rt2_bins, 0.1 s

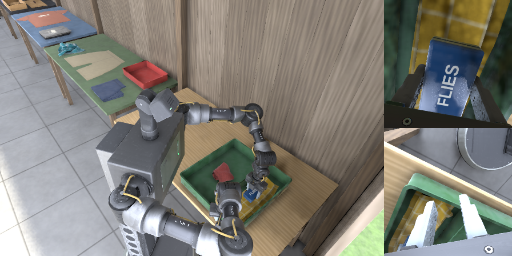R 379 -38 182, -3 17 -98, -99 -17 0, 32. L 514 228 75, -1 0 -100, 84 -54 -1, 58. Base. Camera 416 -640 1252, -22 72 -66, 95 30 1

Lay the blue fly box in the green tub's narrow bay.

0 128 128 128 128 128 128 182 128 128 117 128 128 128 146 128 128 128
